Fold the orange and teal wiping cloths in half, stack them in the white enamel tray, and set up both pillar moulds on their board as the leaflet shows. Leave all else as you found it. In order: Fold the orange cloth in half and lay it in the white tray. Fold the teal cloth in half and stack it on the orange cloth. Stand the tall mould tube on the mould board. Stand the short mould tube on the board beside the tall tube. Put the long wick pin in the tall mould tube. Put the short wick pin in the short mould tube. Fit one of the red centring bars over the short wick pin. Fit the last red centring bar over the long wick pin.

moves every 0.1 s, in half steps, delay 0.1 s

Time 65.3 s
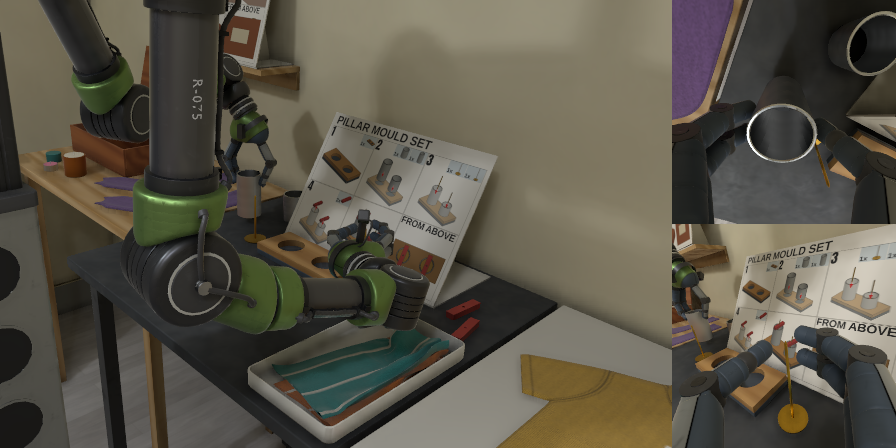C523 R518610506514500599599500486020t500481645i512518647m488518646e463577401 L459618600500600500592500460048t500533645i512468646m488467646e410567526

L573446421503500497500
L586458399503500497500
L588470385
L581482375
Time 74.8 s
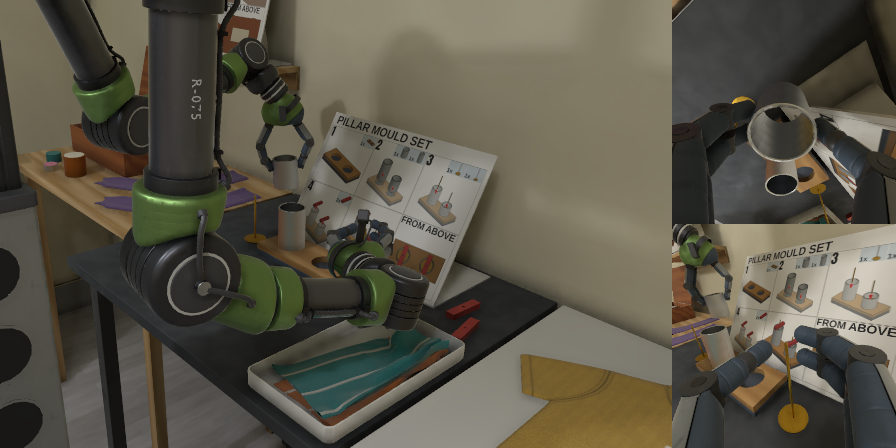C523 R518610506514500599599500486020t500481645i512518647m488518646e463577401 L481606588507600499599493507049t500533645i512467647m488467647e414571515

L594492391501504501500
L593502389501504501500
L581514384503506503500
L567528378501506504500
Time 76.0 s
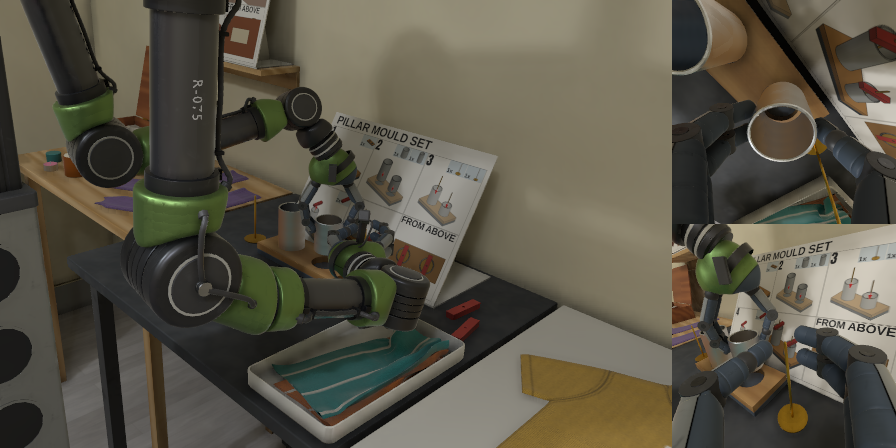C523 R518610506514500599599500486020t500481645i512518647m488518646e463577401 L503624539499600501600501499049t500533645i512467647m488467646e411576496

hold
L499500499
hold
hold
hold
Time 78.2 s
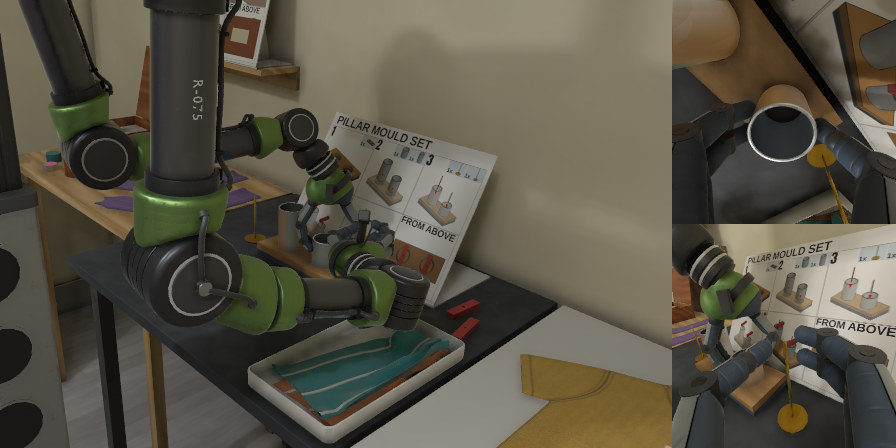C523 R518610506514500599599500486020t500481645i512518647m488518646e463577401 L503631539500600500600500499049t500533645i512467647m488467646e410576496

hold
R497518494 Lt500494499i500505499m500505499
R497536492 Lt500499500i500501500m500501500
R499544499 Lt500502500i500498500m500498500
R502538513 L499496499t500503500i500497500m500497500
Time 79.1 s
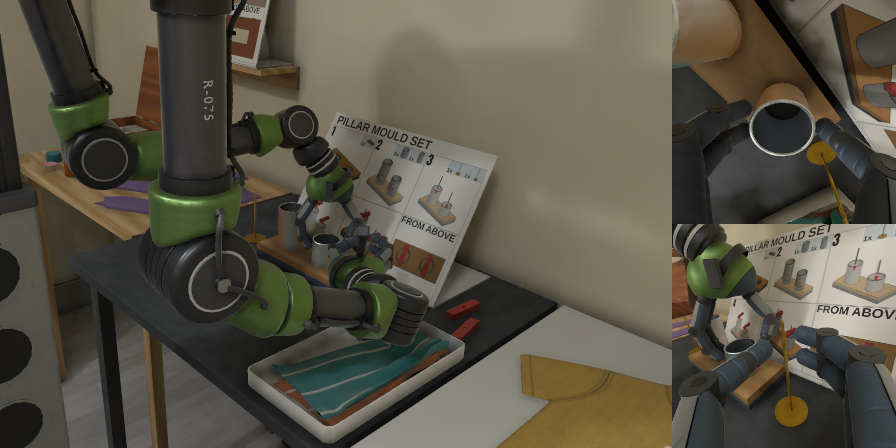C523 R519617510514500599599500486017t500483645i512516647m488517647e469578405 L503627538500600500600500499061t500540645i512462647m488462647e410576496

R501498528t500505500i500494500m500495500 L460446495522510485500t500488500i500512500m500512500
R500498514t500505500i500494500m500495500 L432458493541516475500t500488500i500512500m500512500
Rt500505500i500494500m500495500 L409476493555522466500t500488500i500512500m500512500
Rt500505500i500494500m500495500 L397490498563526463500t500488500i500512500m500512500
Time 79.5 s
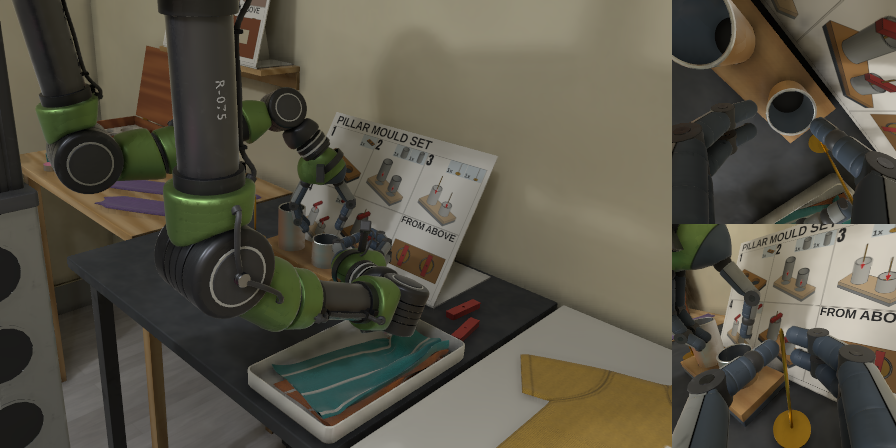C523 R520617515514500599599500486004t500489645i512509647m488511647e471578407 L497619538509599513599492492041t500530645i512471647m488471647e396578488

Rt500500501i500499499m500495500 L396504511569528463500t500498500i500502500m500502500
Rt500499500i500499499m500495500 L400514520570526465500t500498500i500503500m500503500
R500496500t500503498i500496498m500499499 L410518527567522470500t500498499i500502499m500502499
R500494500 L420518528563516478500
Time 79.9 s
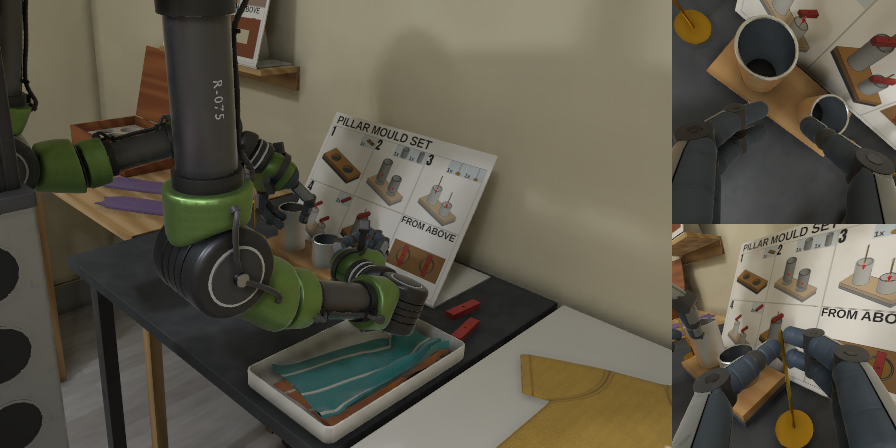C523 R519617515514500599599500486002t500488646i512508647m488507647e471578407 L481619540533584544593478471029t500523646i512478647m488478647e373574472

R500488500t500505498i500496499 L427516530559510482500t500499500i500501500m500501500
R499482499t500504499 L434516531558506486500t500499500i500501500m500501500
R499474499 L438516532556504488500t500498501i500502501m500502501
R499472499 L443516534558502489500t500499500i500501500m500501500
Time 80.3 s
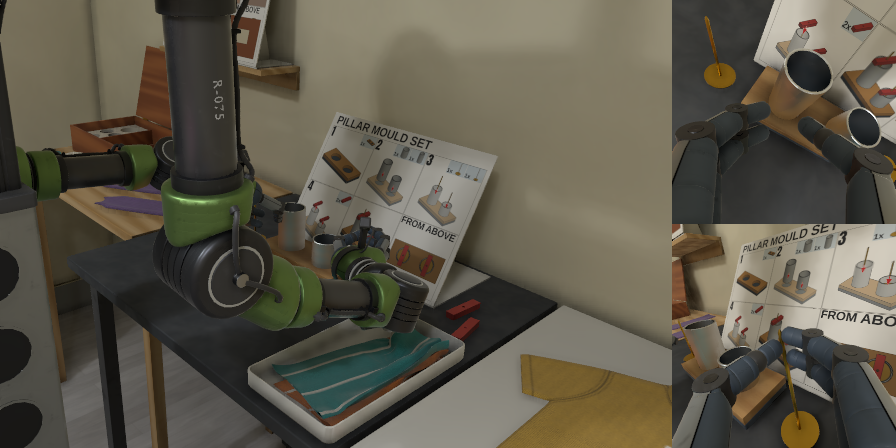C523 R520615515514500599599500486001t500490645i512507647m488509647e470578406 L470622546544562565589480458024t500521645i512480646m488480646e366570462

L448516536559498490500
R499488499 L454514542559496490500t500499500i500501500m500501500
L460516550562492490500
L467516563566488489500
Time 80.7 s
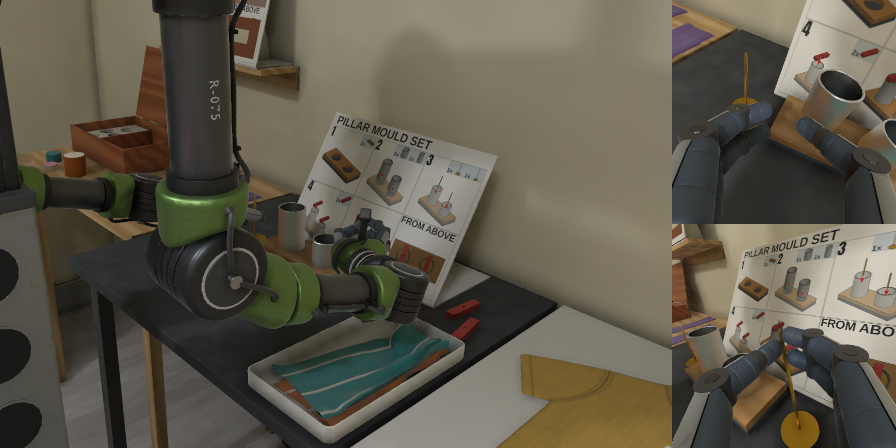C523 R519612515514500599599500486001t500490646i512507647m488509647e469578405 L462624552547536581588490454022t500520645i512481647m488481647e369570458

L476514571563484489500
L489508572551484491500
R500500500 L497504561534488494500
L502500538518492498500
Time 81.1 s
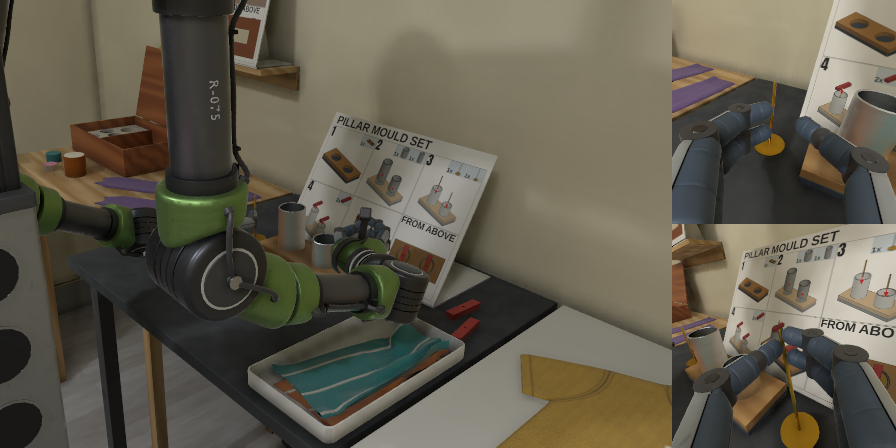C523 R519612515514500599599500486001t500490646i512507647m488509647e469578405 L459626563542505591591498458020t500519645i512482647m488482647e378574465

hold
L500498503503498500500
L499498499
hold
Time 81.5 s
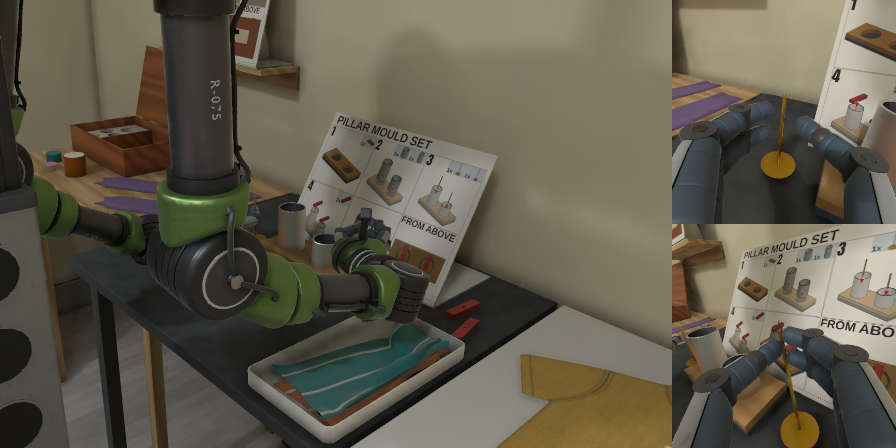C523 R520612515514500599599500486001t500490646i512507647m488509647e469578406 L459626567539500592592500461020t500519645i512482647m488482647e380575467

R499498499
R494480503
R489456512500496500500
R474430527500492500500
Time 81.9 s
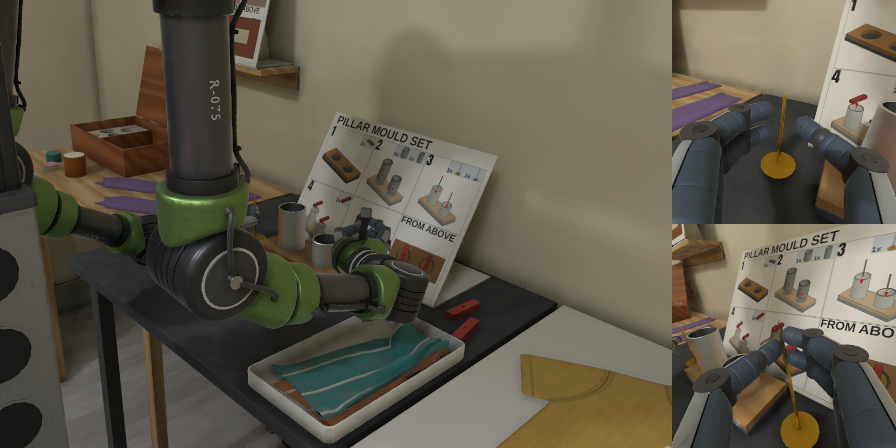C523 R519611515514500599599500486001t500490646i512507647m488509647e469578405 L459626567539500592592500461020t500519645i512482647m488482647e380575467

R458412546500486500500
R443406565501480501500
R434410578501476501500
R425420586501474501500
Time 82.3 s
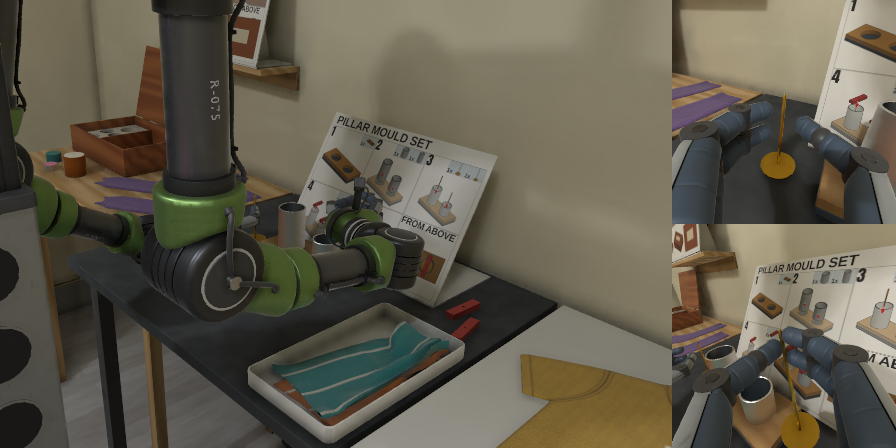C523 R513598523506500600600500494001t500490646i512507647m488509647e470578406 L459626567539500592592500461020t500519645i512482647m488482647e380575467

R418432591501474501500
R414442595503472503500
R413450596503472503500
R413464596501472504500
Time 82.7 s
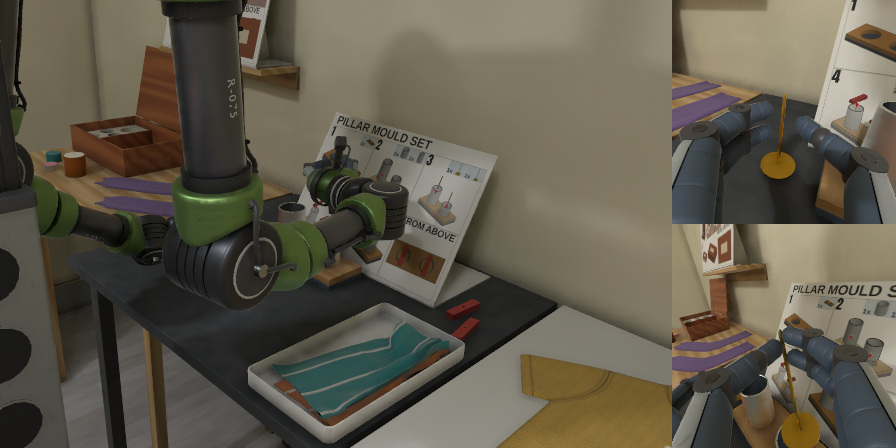C523 R499587538491499600600502509001t500490646i512507647m488509647e475578414 L459626567539500592592500461020t500519645i512482647m488482647e380575467

R416478594500474503500
R431500575500480503500
R450518552499486501500
R472522526
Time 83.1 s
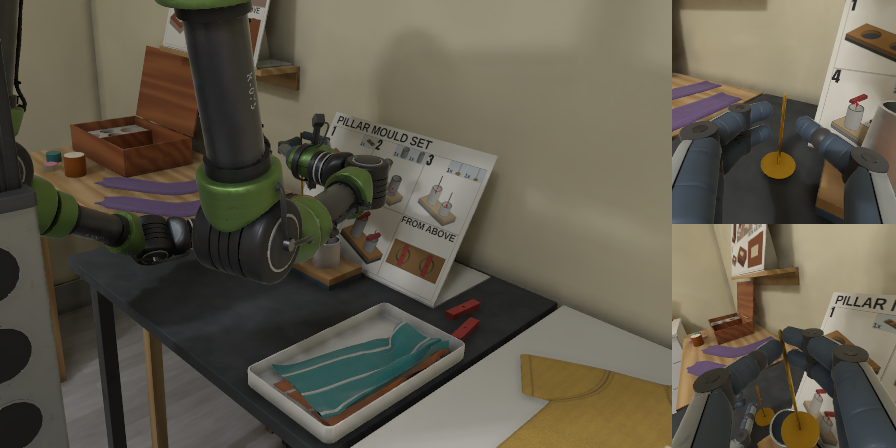C523 R486584553478499598598503522001t500490646i512507647m488509647e479576425 L459626567539500592592500461020t500519645i512482647m488482647e380575467

hold
hold
hold
R499508496
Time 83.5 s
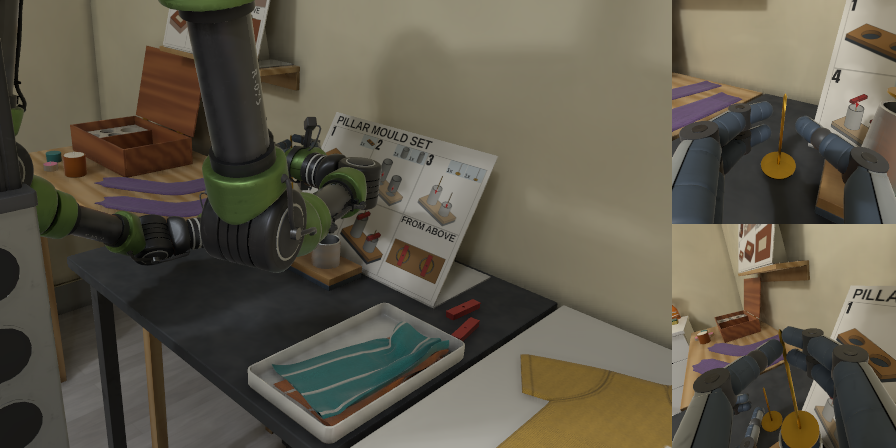C523 R484587555476499597597504524001t500490646i512507647m488509647e480575427 L459626567539500592592500461020t500519645i512482647m488482647e380575467

R498516493
R498524493
R499528496499500499500
R500532497
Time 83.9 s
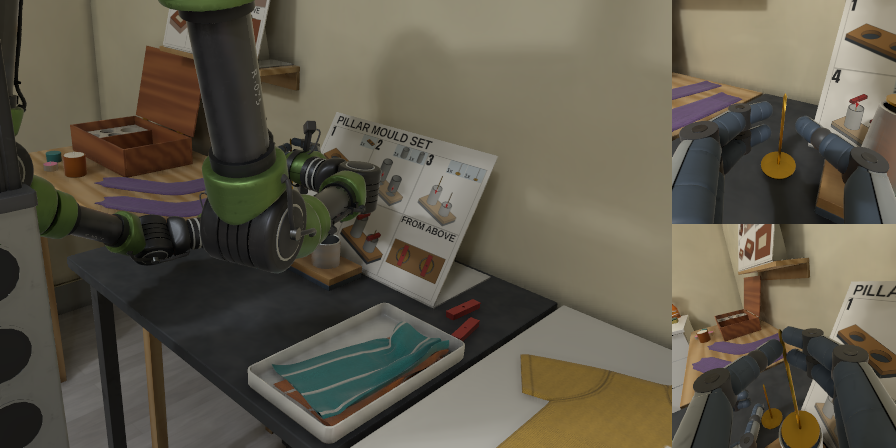C523 R484590555476499597597504524001t500490646i512507647m488509647e480575427 L459626567539500592592500461020t500519645i512482647m488482647e380575467

R499538499
R500542497
R499548499
R500554497
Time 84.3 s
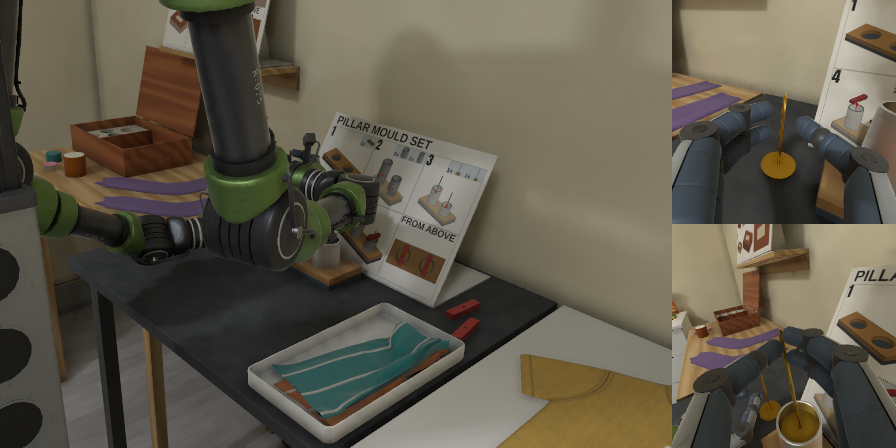C523 R484596555476500597597503524001t500490646i512507647m488509647e480575428 L459626567539500592592500461020t500519645i512482647m488482647e380575467

R499558499
R500562497
R499564499
R500560497
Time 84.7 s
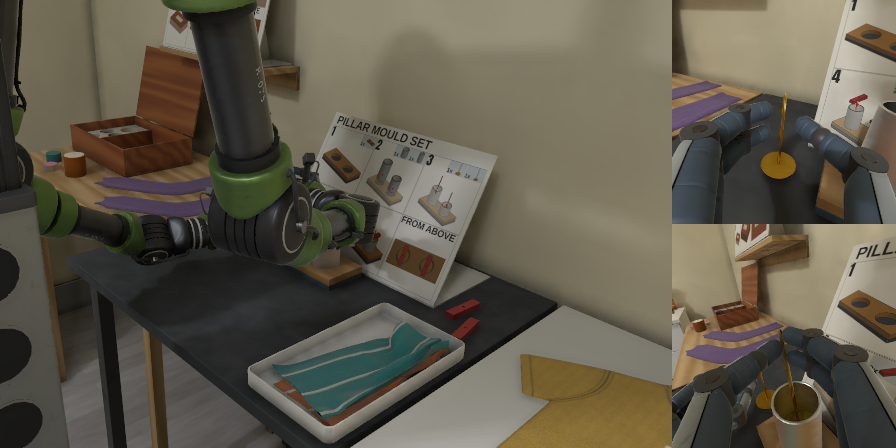C523 R484606555476500597597503524001t500490646i512507647m488509647e482574432 L459626567539500592592500461020t500519645i512482647m488482647e380575467

R500552497
R500534497
hold
hold
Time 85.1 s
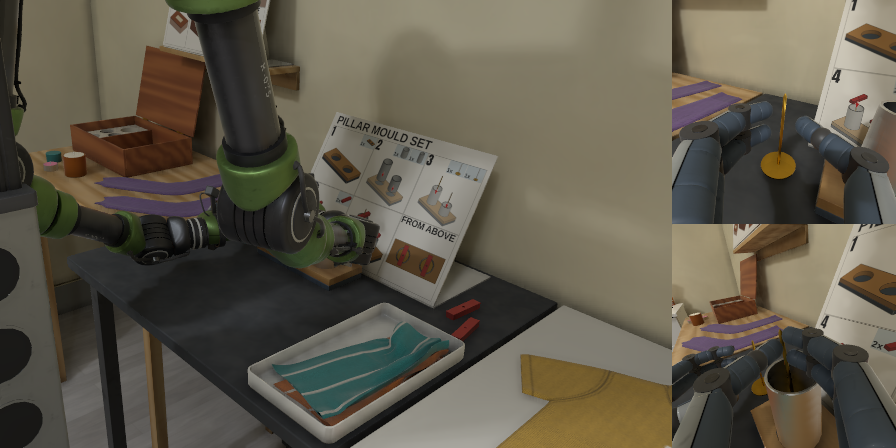C523 R484614554476500597597503524001t500490646i512507647m488509647e484573435 L459626567539500592592500461020t500519645i512482647m488482647e380575467

hold
hold
R499500499t500501500i500498500 L507500515
Rt500499500i500499500m500499500 L516500532t500496500i500505500m500504500
Rt500499500i500502500m500502500 L522500543t500495500m500505500
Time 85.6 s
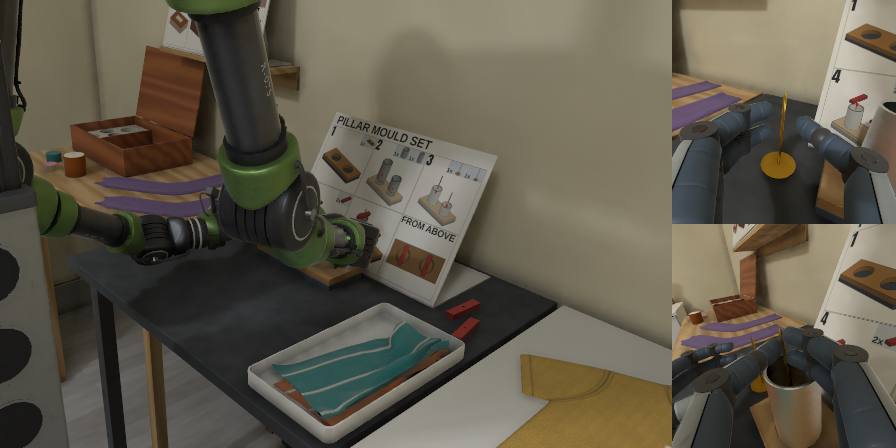C523 R484614554476500597597503524001t500490646i512507648m488509647e484573436 L460626568539500592592500461020t500519645i512482647m488482647e381575468

R501500496t500497500i500503500m500503500 L519500543i500506500m500505500
R505496477t500496500i500505500m500505500 L513500529t500495500i500506500m500505500
R509492456t500500499i500500499m500501500 Lt500495500i500506500m500505500
R514490439499500501500t500493500i500509500m500507500 Lt500495500i500506500m500505500
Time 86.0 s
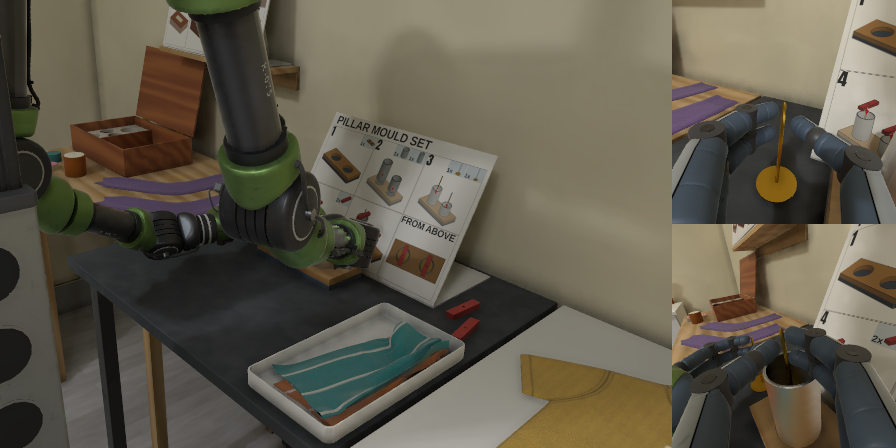C523 R485614553476500597597503524008t500487646i512510647m488512647e483574433 L463626575539500592592500461008t500513645i512489647m488488647e385576473

R524490432494502503500t500497500i500505500m500504500 Lt500495500i500506500m500505500
R547496420482506505500t500489500i500513500m500511500 Lt500495500i500503500m500506500
R569502411468512508500 L499496499t500498499i500503499m500502499
R590508406452518509500 L500494500i500503498
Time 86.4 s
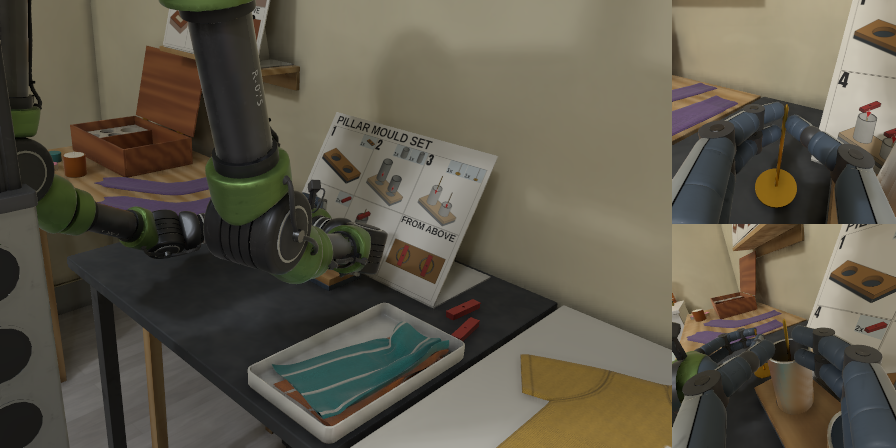C523 R490613542478506597597506522023t500480646i512519647m488520647e479576421 L463626575540500592592500460001t500510646i512492648m488491648e385576473

R604510406442522511500 L499486499
R611512410437526511500 L499476499m500501499
R614514413432528513500 L499466499i500501499
R616516417430528513500 L499470499
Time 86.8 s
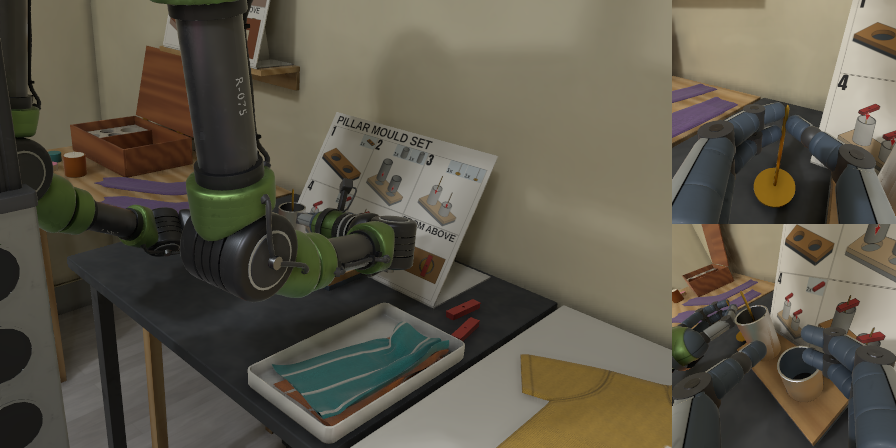C523 R507616527488535593598517507032t500475646i512524647m488524647e476578412 L463624575540500592592500460001t500510646i512493647m488491647e384576471

R619516420427530513500
R620516421425530511500
R620518421425530511500
R620518421425530511500
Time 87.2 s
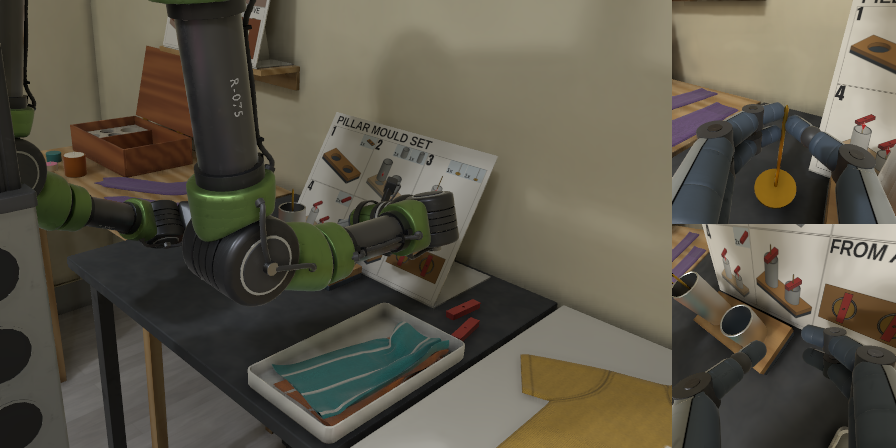C523 R526620514497569573596522483032t500475645i512524647m488524647e480577415 L463621575540500592592500460002t500510645i512492647m488491647e383576470

R620518421424532510500
R620520421424532510500
R619524423425532509500
R613534426428530508500
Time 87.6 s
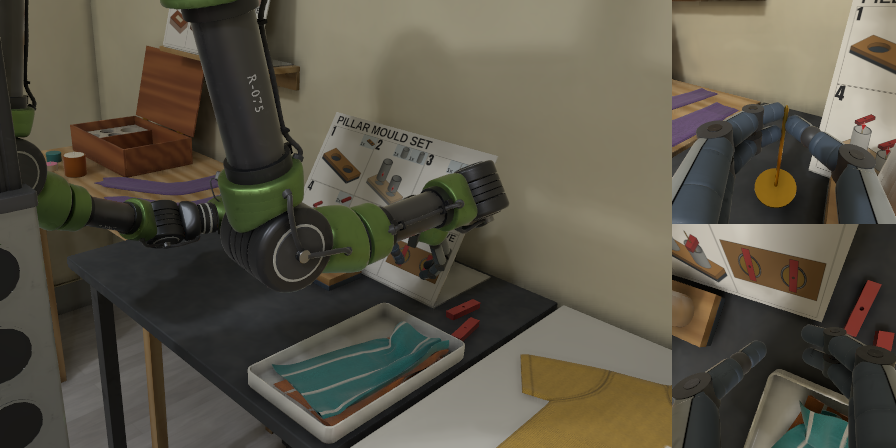C523 R546624500502592538590515459032t500475645i512524647m488524647e492574422 L463621575540500592592500460002t500510645i512492647m488491647e383576470

R602544432434528508500
R577550449449522507500
R549548464466514503500
R524534481483508500500
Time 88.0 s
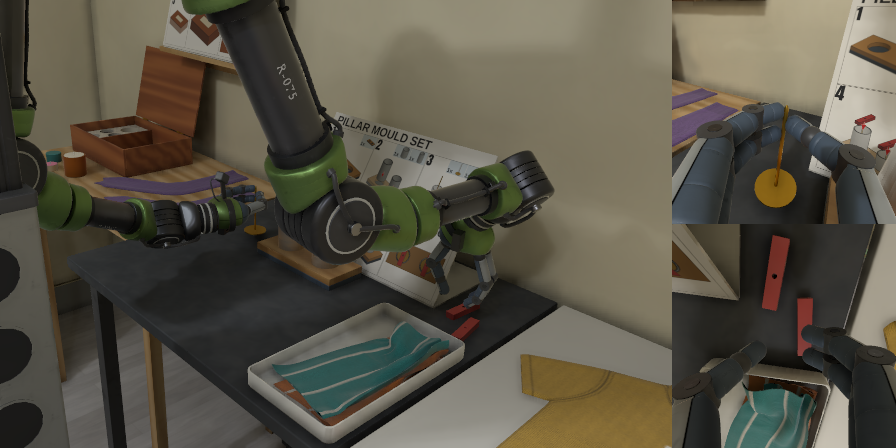C523 R562632489500600505582502443032t500475645i512524647m488524647e505569429 L463621575539500592592500461002t500510645i512492647m488491647e383576470

hold
hold
R497498500499500499500
R497498500
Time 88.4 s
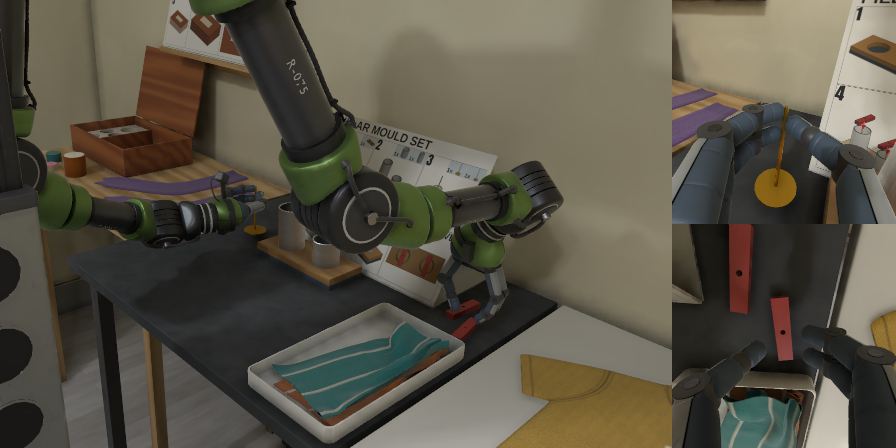C523 R564635487500600499581499441032t500475645i512524647m488524647e506568430 L463621575539500592592500461002t500510645i512492647m488491647e383576470

hold
hold
L500476492500502500500
L501452482500504500500
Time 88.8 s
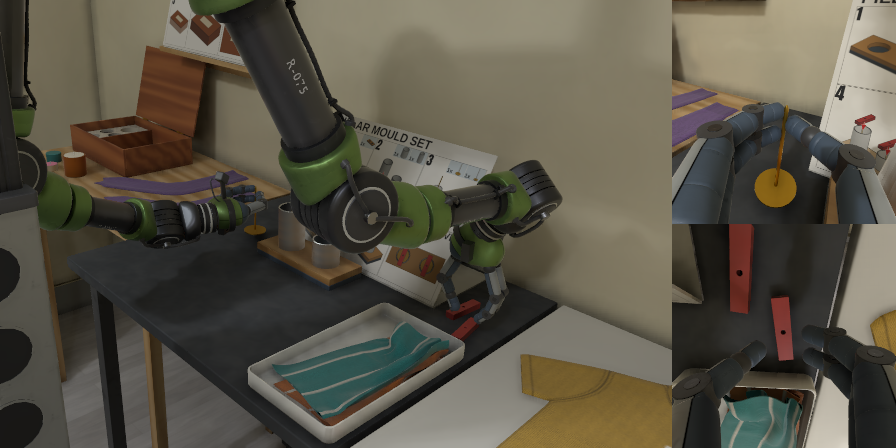C523 R564635487501600499581499441032t500475645i512524647m488524647e506568430 L463621575539500592592500461002t500510645i512492647m488491647e383576470

R499498499 L504422462500508500500
L506404442500512500500
L511396425499518501500
L520398413499522501500
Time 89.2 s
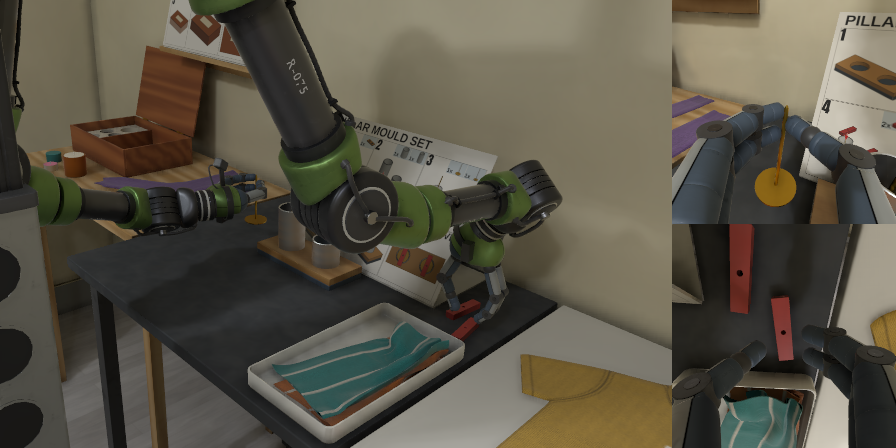C523 R564635487501600499581499441032t500475645i512524647m488524647e506568430 L464609569544501590590500456002t500510645i512492647m488491647e375573462

L535410406499528501500
L550428404497530500500
L572452408499534499500
L590474415497536497500
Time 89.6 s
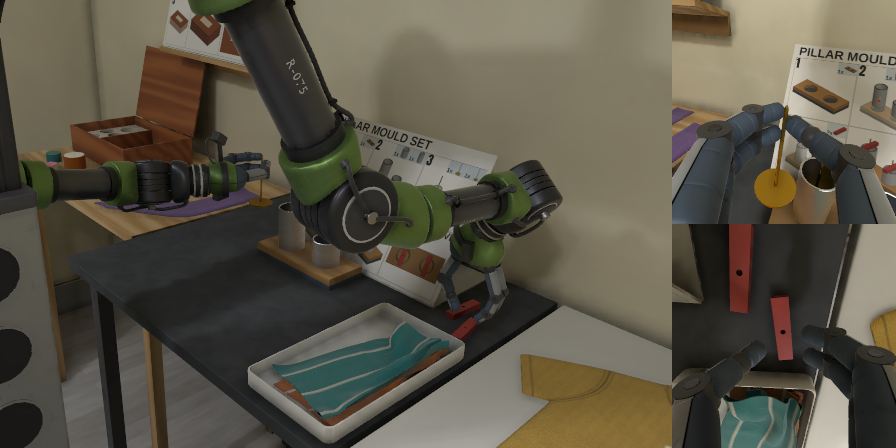C523 R564635487501600499581499441032t500475645i512524647m488524647e506568430 L470596554556503582583500444002t500510645i512492647m488491647e366569459

L606496427499538496500
L613514440499536496500
L612532453500534494500
L603546463501530496500
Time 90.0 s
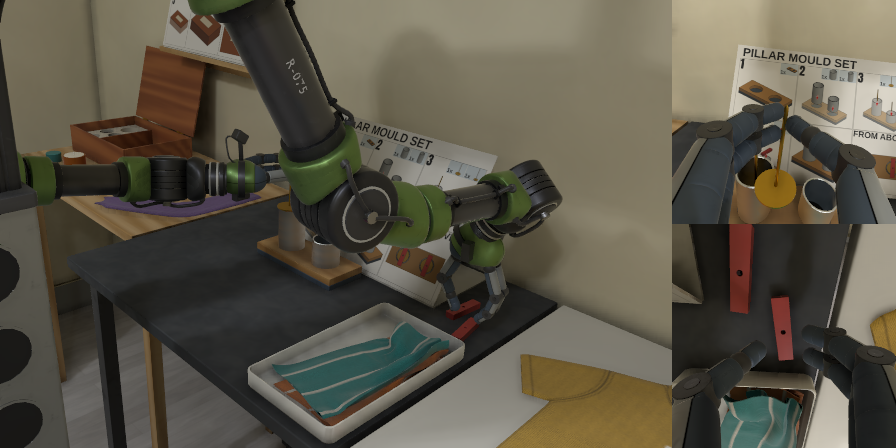C523 R564635487501600499581499441032t500475645i512524647m488524647e506568430 L488595542572502570570498428002t500510645i512492647m488491647e368573469

L577552474500522497500
L549548483501516499500
L524534490500508500500
hold
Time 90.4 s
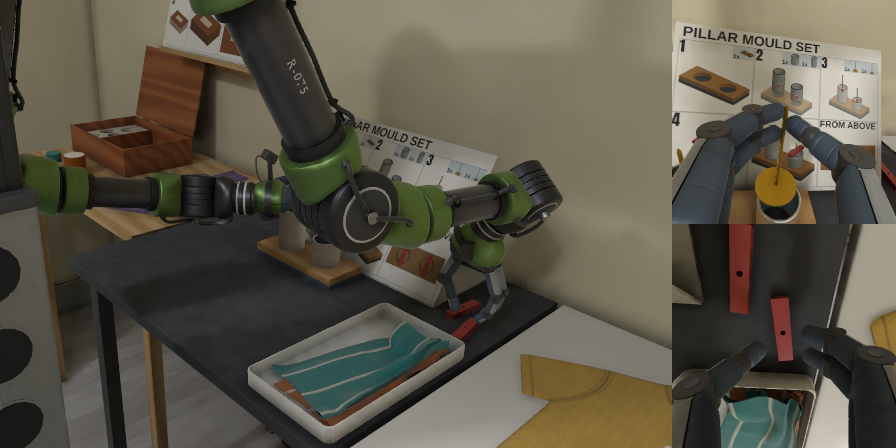C523 R564635487501600499581499441032t500475645i512524647m488524647e506568430 L501603538580500560560497420002t500510645i512492647m488491647e376576475

hold
hold
hold
L497508500
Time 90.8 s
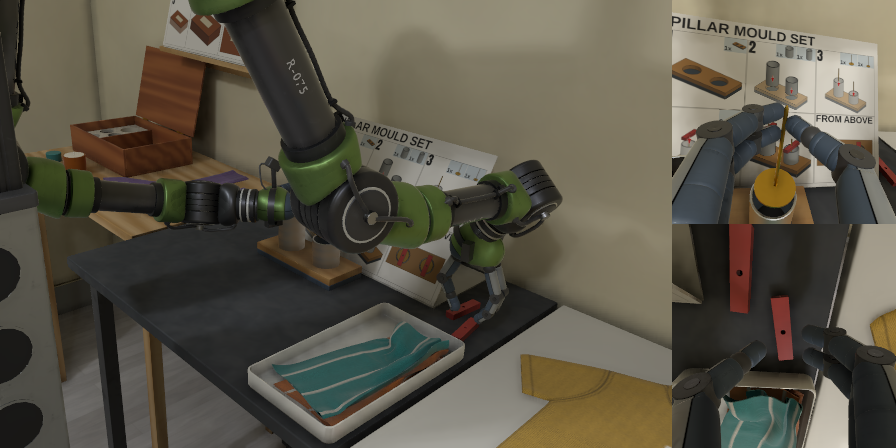C523 R563635487501600499581499441032t500475645i512524647m488524647e506568430 L501605537580500560560497420002t500510645i512492647m488491647e376576476

L496516501499500501500
L494526500
L496530499
L499536499
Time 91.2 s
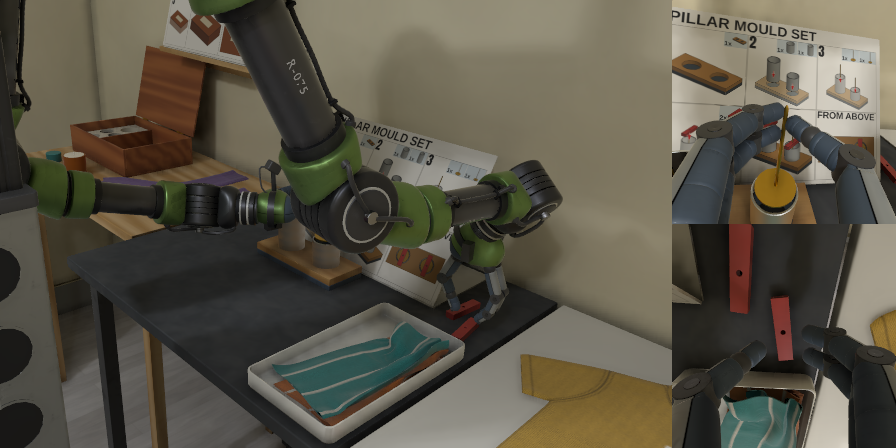C523 R564635487501600499581499441032t500475645i512524647m488524647e506568430 L501607537580501560560497420002t500510645i512492647m488491647e377576476

L499544499
L499552499
L499556499
L499556499
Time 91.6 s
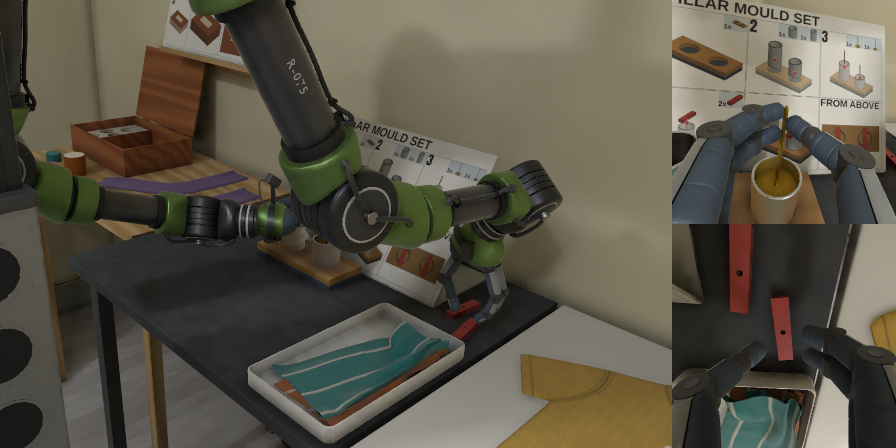C523 R564635487501600499581499441032t500475645i512524647m488524647e506568430 L501615537580501560560497420002t500510645i512492647m488491647e380577478

L497552500
L497536500
hold
L499506499
